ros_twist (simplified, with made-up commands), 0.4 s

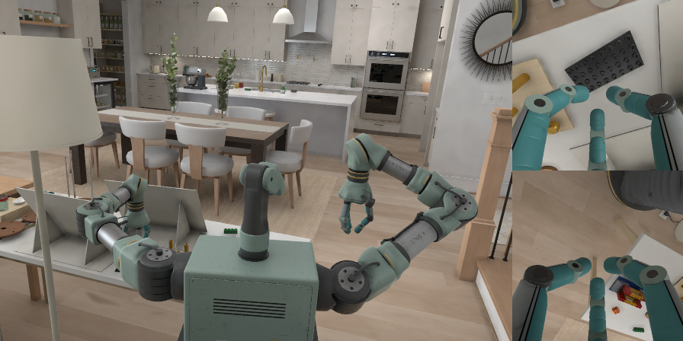R 327 -274 343, 0 0 -100, 28 96 0, 18, tips 0 -17 147, 15 8 147, -15 8 147. L 570 462 101, 0 0 -100, 2 100 0, 24, tips 0 20 146, 17 -10 147, -17 -10 147. Base. Camera -754 -27 833, 96 4 -29, 5 -100 5

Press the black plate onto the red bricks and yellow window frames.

right_twist: {linear: {x: 0.002, y: 0.000, z: -0.001}, angular: {x: 0.00, y: 0.00, z: 0.00}}
right_gripper: {position: 0.018}
right_thumb: {thumb_x: 0.000, thumb_y: 0.000, thumb_z: 0.000}
right_index: {index_x: 0.000, index_y: 0.000, index_z: 0.000}
right_middle: {middle_x: 0.000, middle_y: 0.000, middle_z: 0.000}
left_twist: {linear: {x: -0.011, y: 0.019, z: -0.106}, angular: {x: -0.02, y: -0.01, z: 0.02}}
left_gripper: {position: 0.023}
left_thumb: {thumb_x: 0.000, thumb_y: 0.000, thumb_z: 0.000}
left_index: {index_x: 0.000, index_y: 0.000, index_z: 0.000}
left_middle: {middle_x: 0.000, middle_y: 0.000, middle_z: 0.000}
cmd_vel: {linear: {x: 0.000, y: 0.000}, angular: {z: 0.000}}
